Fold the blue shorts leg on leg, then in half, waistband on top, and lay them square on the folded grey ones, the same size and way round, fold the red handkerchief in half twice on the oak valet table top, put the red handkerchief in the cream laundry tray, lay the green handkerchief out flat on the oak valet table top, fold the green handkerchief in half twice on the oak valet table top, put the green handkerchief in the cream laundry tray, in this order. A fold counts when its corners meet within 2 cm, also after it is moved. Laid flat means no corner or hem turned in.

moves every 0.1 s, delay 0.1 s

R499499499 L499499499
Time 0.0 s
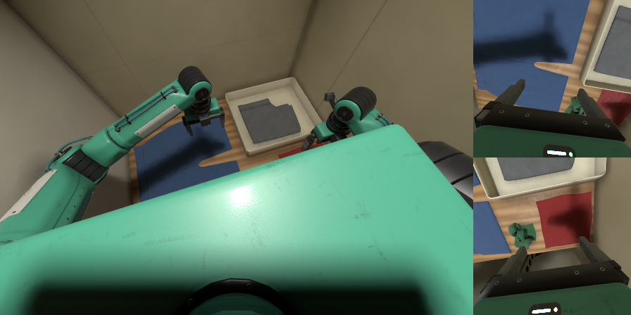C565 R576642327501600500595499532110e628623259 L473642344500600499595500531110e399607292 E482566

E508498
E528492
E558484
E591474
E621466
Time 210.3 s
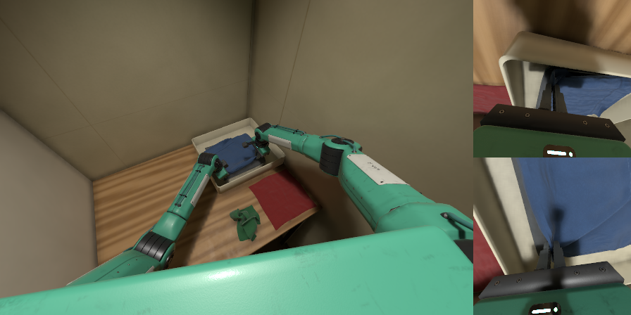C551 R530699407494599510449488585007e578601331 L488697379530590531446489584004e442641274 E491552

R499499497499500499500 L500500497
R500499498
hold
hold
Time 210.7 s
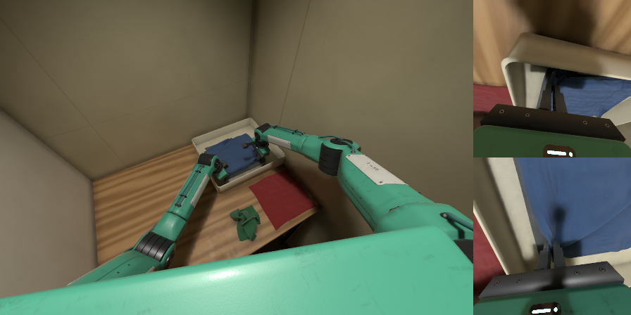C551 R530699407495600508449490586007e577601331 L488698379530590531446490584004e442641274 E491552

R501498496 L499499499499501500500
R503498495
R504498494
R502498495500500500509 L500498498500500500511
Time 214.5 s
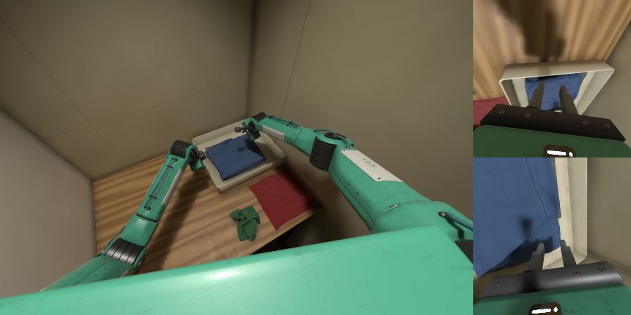C551 R512681433473585545457448574032e570598334 L460674378516591538461470587031e421641270 E491552

hold
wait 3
L500500500
hold
hold
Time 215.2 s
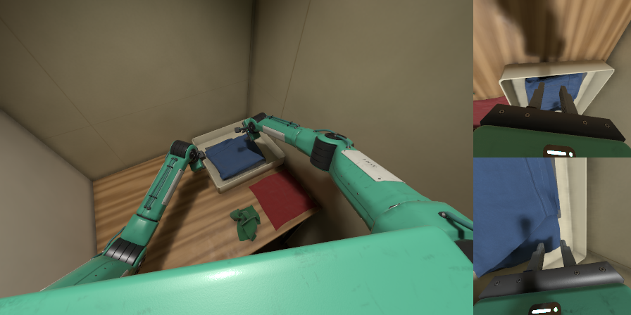C551 R512681433474585545457448573032e571598334 L460674378516591538461470587031e421641270 E491552

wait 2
R499498498e493508497
Re491514493
R499500497e490517492
Re489516492
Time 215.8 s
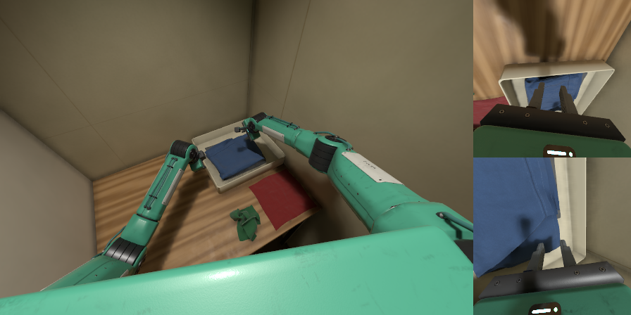C551 R512681433474585545457448573032e570601332 L460674378516591538461470587031e421641270 E491552

R499499497e488515492
Re487514492
R499499498500500500500e486513493
R499499498e485512493
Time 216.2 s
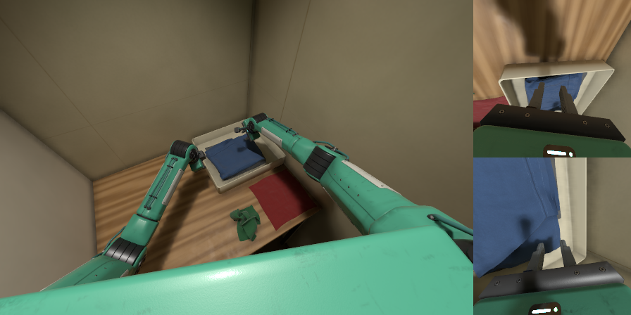C551 R512681433474585545457448573032e568608328 L460674378516591538461470587031e421641270 E491552

Re484511493
R499498498e483509493
Re481508494
Re481506495
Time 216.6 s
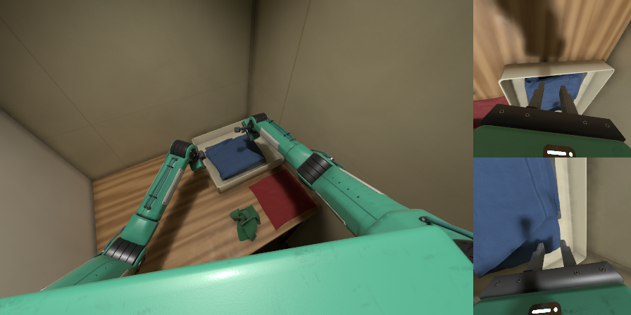C551 R512681433473585545457448573032e563613325 L460674378516591538461470587031e421641270 E491552

hold
hold
hold
hold
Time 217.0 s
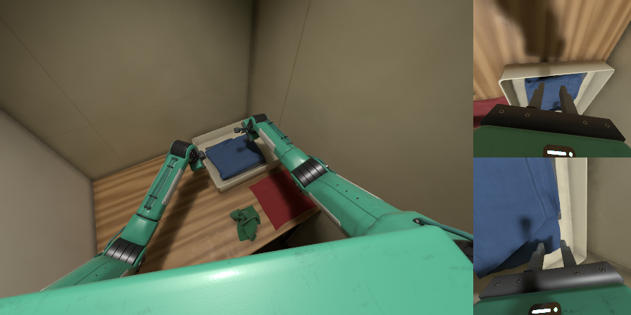C551 R512681433474585545457448573032e559616323 L460674378516591538461470587031e421641270 E491552

B505500501
B515499503
L500500500 B527499505
B537499507
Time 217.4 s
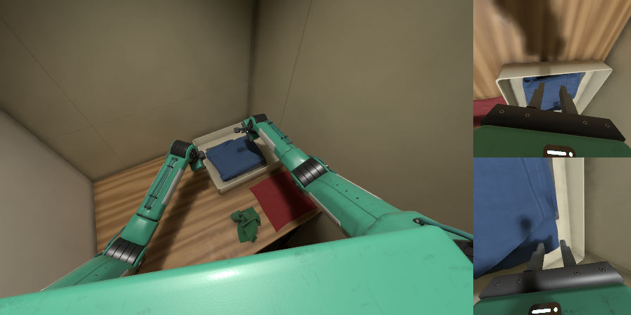C551 R512681435474585546457447573032e559616326 L460674379516591539461470587031e421641273 E491552

B544499508
B546498509
B545498509
B539498508
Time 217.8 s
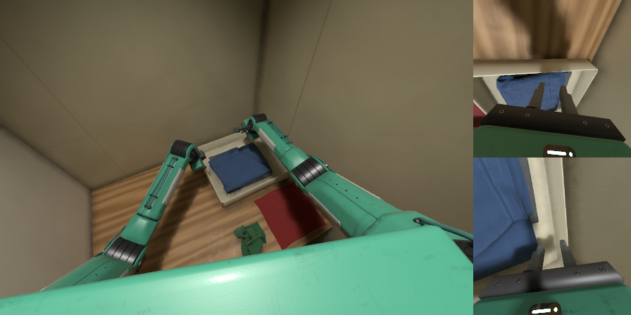C552 R512682433474585545457448574032e560616322 L460675378516591538461471587031e422641269 E491552

B531499506
B518499503
B507500501
hold
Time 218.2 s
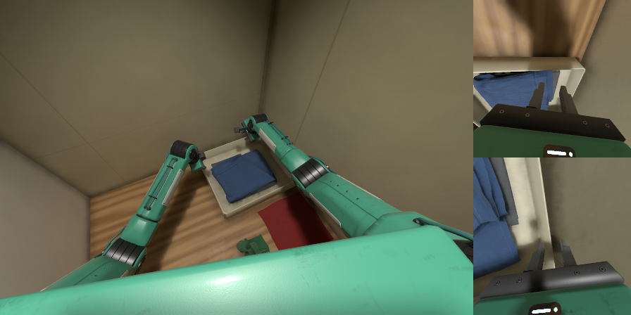C552 R513682432474585545457448574032e560616320 L461675377516591538461471587031e422641268 E491552

hold
hold
hold
hold
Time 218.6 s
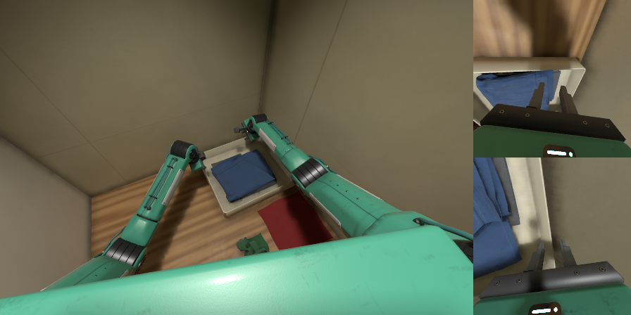C551 R512681434474585545457448573032e560616323 L460674378516591538461470587031e421642271 E491552

hold
hold
hold
hold
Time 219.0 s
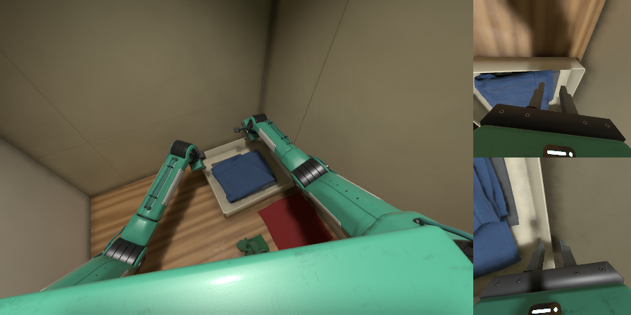C551 R512681433474585545457448573032e560616323 L460674378516591538461470587031e421641270 E491552

R497499492499500500500 L503501502500499501500
R492500484497500499500 L507503505
R489502476496500498500 L511506508500498502500
R487503472495500498500 L513509509500496503500
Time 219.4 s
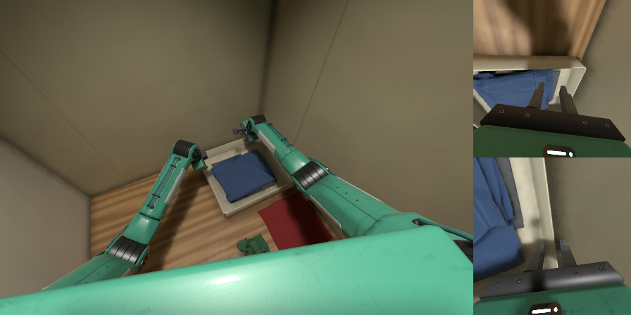C551 R510681429475587543456450575032e560618321 L462675379514591538461470587031e423641271 E491552

R486507469493500498500 L515513511500496504500
R485508470493500498500 L516518511500496504500
R485512472493500498500 L515522511501495503500
R487515475494500499500 L514524510501495503500
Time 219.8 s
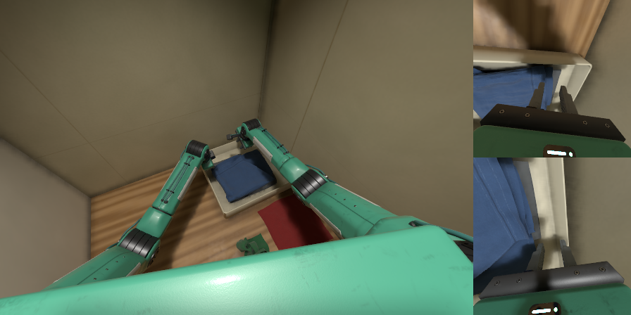C551 R504685416478591534455459580032e560624316 L469684385506592539456468584031e432639277 E491552

R490516480495500499500 L513524507500496503500
R493514486496500499500 L510522505500497503500
R494512490497500499500 L507518503500498502500
R496509493 L504512502500498501500e505495508
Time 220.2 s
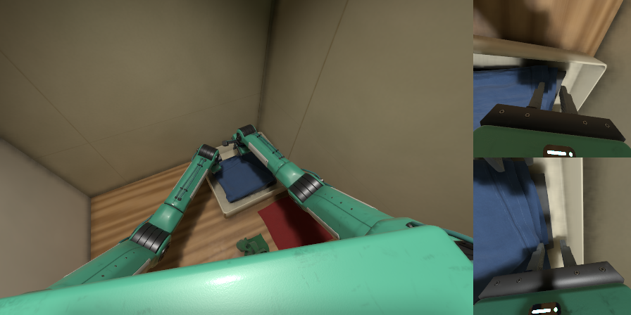C551 R500691410479593529455465582032e558625315 L473692388501592539454466582031e438638279 E491552

R498504496 L502505501
L500501500
hold
L500499498
hold
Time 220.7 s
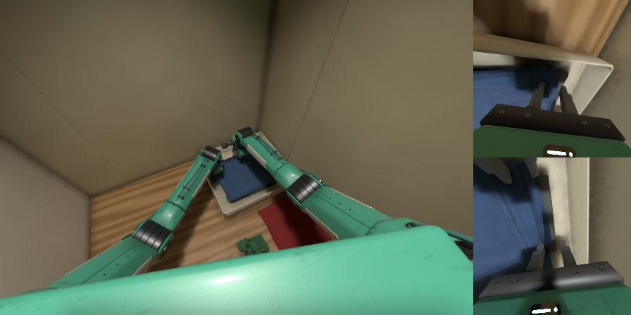C551 R500693409479594528454465582032e557625314 L474695389500592539453466581031e439637281 E491552

hold
hold
R501499500
hold
R500499499
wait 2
R500500499 L500500499
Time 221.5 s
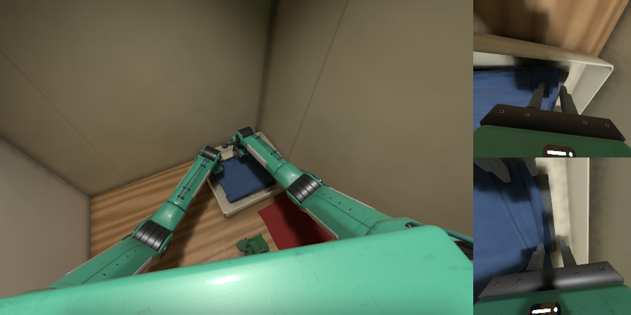C551 R500694410479594528454465582032e557625314 L474695389500592539453466581031e439637281 E491552

R500502498 L499502499
R500504498 L499504499
R500505498 L499504498
R500504499 L500504498501500500500
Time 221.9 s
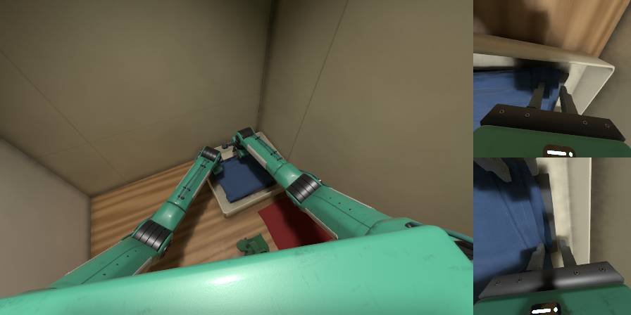C551 R500695409479594528454466582032e556625314 L474696389500592539453466581031e439637281 E491552

R500504499 L499504499
R499504499499500500500 L499504499
R499504498 L499503499
R499504499 L499504499
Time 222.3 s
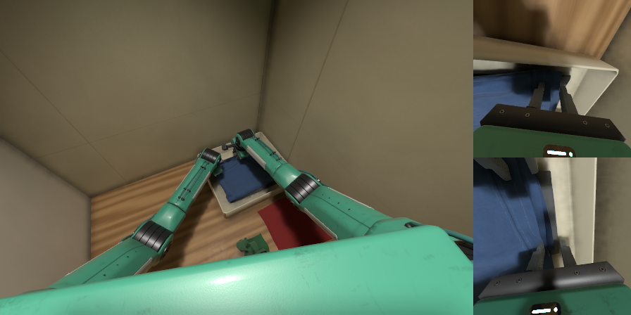C551 R500698410479594527454466582032e554625315 L474698389500592539453465581031e439637280 E491552

R500505498 L499504498
R500504499 L499504498
R501505498 L499504498
R500496499 L500497499
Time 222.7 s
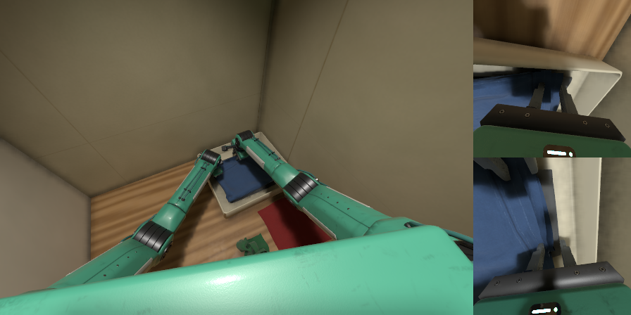C551 R500700409479594527454466582032e554624315 L473700388500592539453465581031e440638280 E491552

hold
R500497499
hold
hold
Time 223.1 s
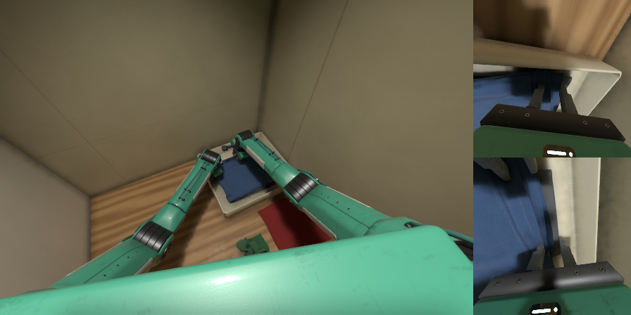C551 R500699409479594527454466582032e554624315 L473700388500592539453465581031e440638280 E491552

hold
R500499500 L499500501
L499501502
R499499501 L498500503
R499499501 L498499502
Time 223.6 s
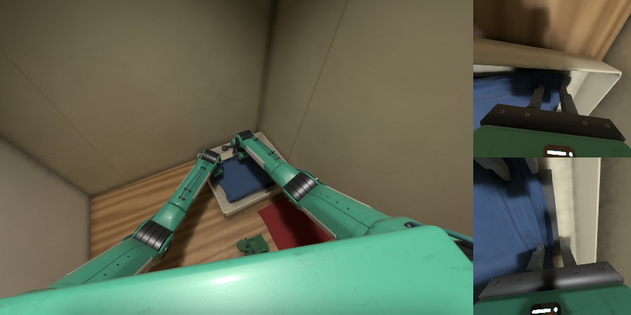C551 R499699410479594527454466582032e554624315 L473700389500592539453465581032e440637281 E491552

R498499501 L498499502
R499499501 L498500502
R499499501 L497500503
R499499501 L497499503
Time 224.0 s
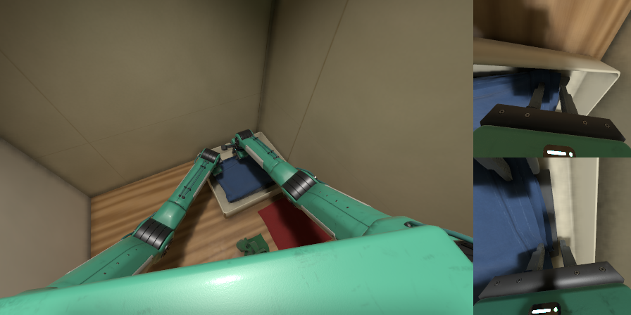C551 R499699411479594527454466582032e552623316 L472700390500592539453465581032e440636282 E491552

R498499501 L498499503
R498499502 L498499503
R498498502 L498499503
R499498501 L498499503
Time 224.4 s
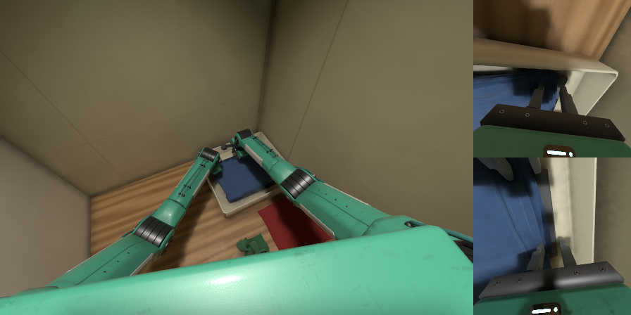C551 R498699412479594527454466582032e550621318 L471700392500592539453465581032e440635284 E491552

hold
hold
hold
hold
hold
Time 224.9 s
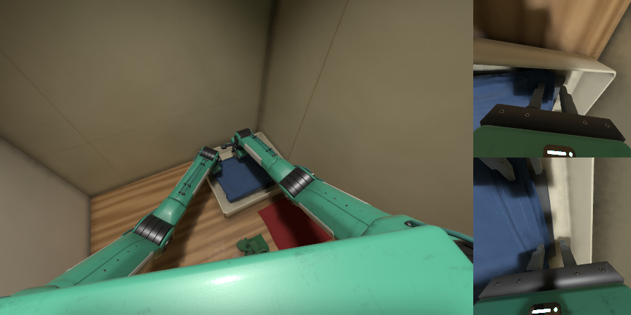C551 R498699412479594527454466582032e550621318 L471700393500592539453465581031e440635284 E491552

hold
R500499498
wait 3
R500500499 L499501499
R500501499 L499502500
hold
L499500501
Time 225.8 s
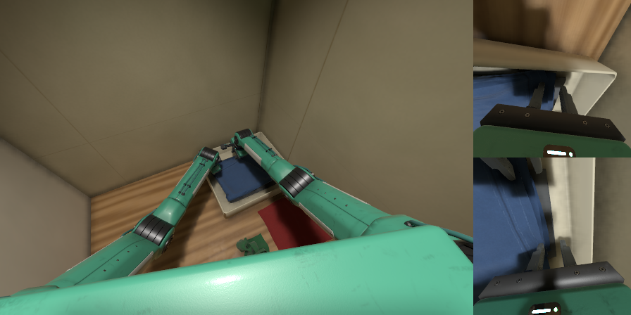C551 R498700412479594527454466582032e550621318 L471701393500592539453465581032e440635284 E491552

R500499500 L498500502
R499499501 L498500502
L498500502
R499499500 L499500502
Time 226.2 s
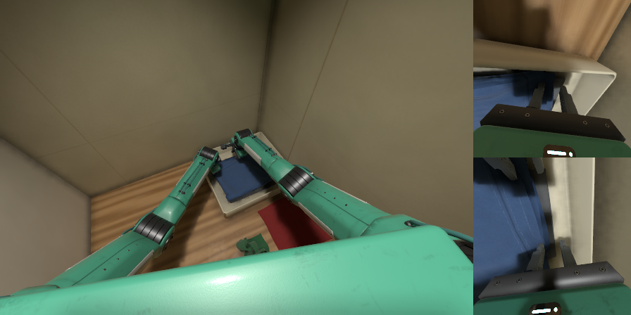C551 R498700413479594527454467582032e549620318 L471701394500592539453466581032e440634285 E491552

L499499503
R499498500 L499499502
L499499501
hold
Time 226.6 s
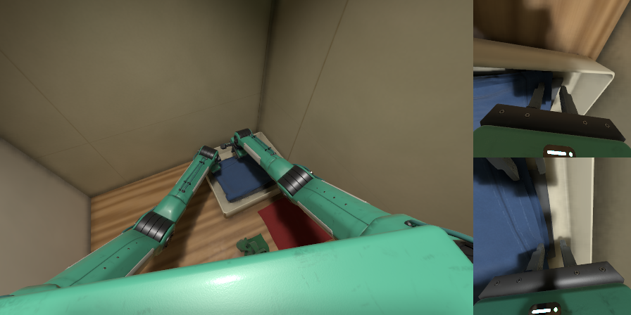C551 R498700413479594527454466582032e549620319 L470701395500592539453466581032e441633286 E491552

R500499499
hold
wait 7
R500494498 L499495500
R500489498 L499489499
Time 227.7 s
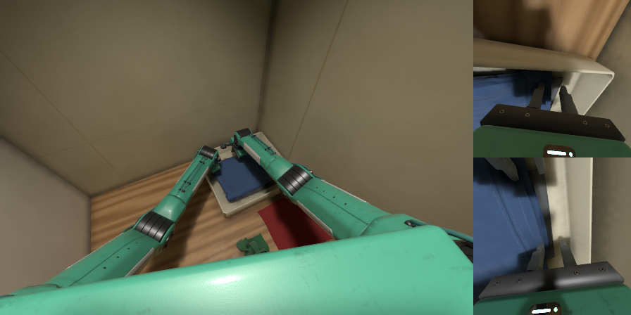C551 R498700413479594527454466582032e548620319 L470701395500592539453466581032e441633286 E491552

R501484498 L500483498
R501481497 L500481497
R503479494 L500479495
R504479491 L500480492
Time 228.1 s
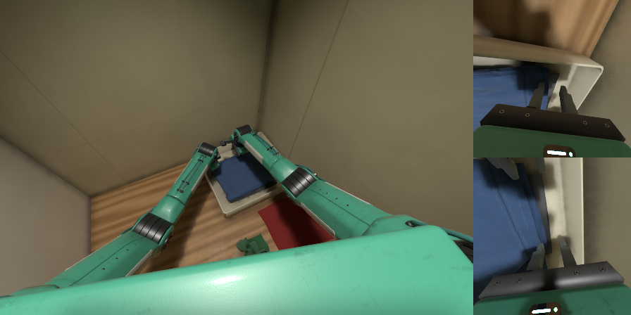C551 R498692412479594527454466582032e554622317 L470693394500592539453465581031e439635284 E491552

R505482491 L501482490e493503496
R504485491 L501485489
R505489492 L500488491
R504491494 L500491493
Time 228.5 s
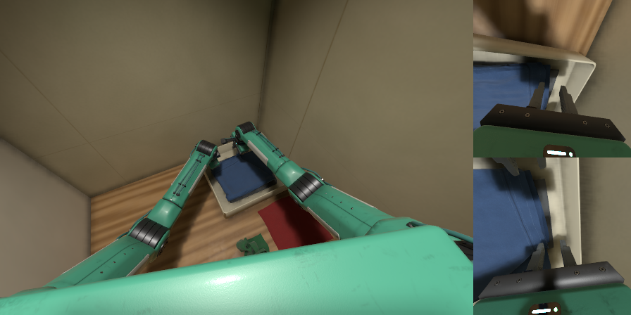C551 R500686409479594527455466582032e559625315 L470687390500592539453465581031e436637282 E491552

R502495496
hold
hold
hold
hold
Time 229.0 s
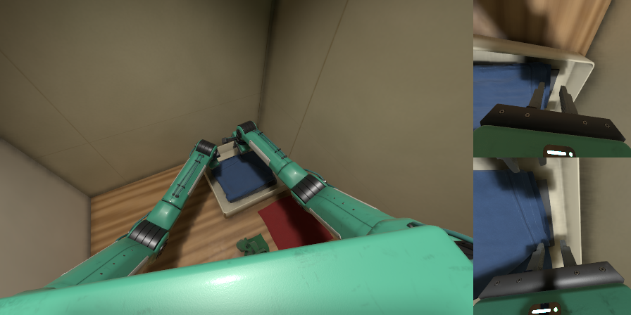C551 R501685408479594527455466582032e560626314 L470686390500592539453465581031e436637281 E491552

hold
R500497498 L500496499
R500490498e497489502 L500490499e500489502
R500481499e497480502 L500482499e500480502
R500474499e497474503 L500475498e501475502
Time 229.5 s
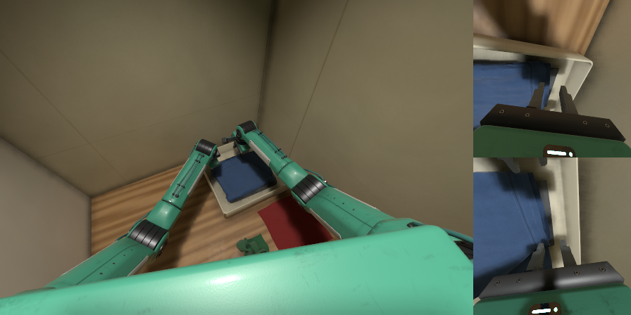C551 R501684408479594527455466582032e560626314 L471686390500592540453465581031e436637281 E491552

R500473498e498475502 L499473498e501476502
R500474498e498475502 L500473499e501476503
R500479499e497476502 L500479499e501476503
R500487499e495480502 L500488499e501480502
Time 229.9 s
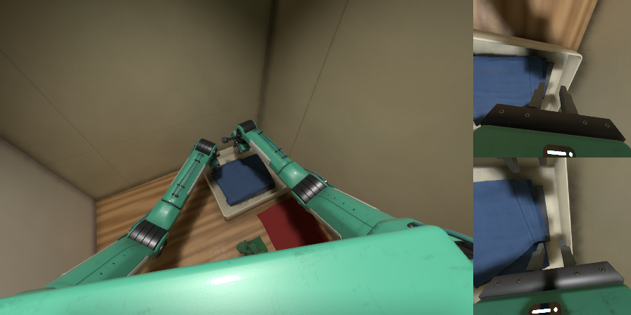C551 R501684408479594527455466582032e561626314 L471685390500592539453465581031e436637281 E491552

hold
hold
hold
hold
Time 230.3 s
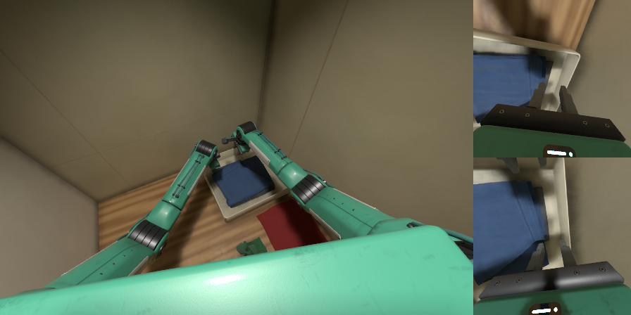C551 R501685408479594527454466582032e560626314 L471686390500592539453465581031e436637281 E491552

R500498499
hold
R500499498500502500500
R501501496499505501500
R502503494498508503500
